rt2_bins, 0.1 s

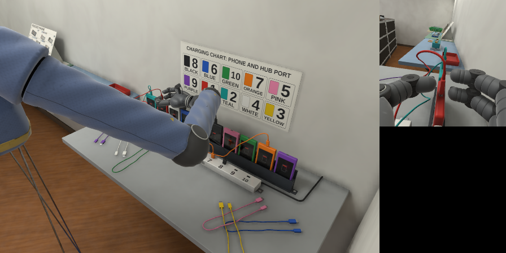R 805 64 1026, -10 98 -18, 99 12 8, 18, tips 0 -21 159, 15 20 160, -15 19 160. Base. Camera 39 -950 1661, 58 61 -54, 73 -69 1

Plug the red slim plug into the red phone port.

0 128 128 129 128 128 128 224 128 128 128 128 128 128 128 128 128 128 128 128
